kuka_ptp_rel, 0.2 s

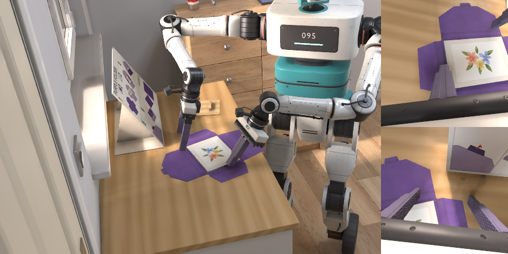R joints 105 77 -120 119 -112 76 109, 409 -420 27, 18 -22 -96, -89 -45 -6, 120. L joints 60 -4 -71 77 -131 69 32, 494 -196 20, 27 -47 -84, -68 -71 18, 0. Torso joints 358. Base. Camera 1782 284 1064, -76 -36 -54, -37 92 -10

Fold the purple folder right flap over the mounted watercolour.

R: PTP_REL {A1 0.01, A2 0.09, A3 -0.01, A4 0.03, A5 -0.02, A6 -0.02, A7 -0.05}
L: PTP_REL {A1 0.01, A2 -0.04, A3 -0.02, A4 0.01, A5 -0.04, A6 0.03, A7 0.05}
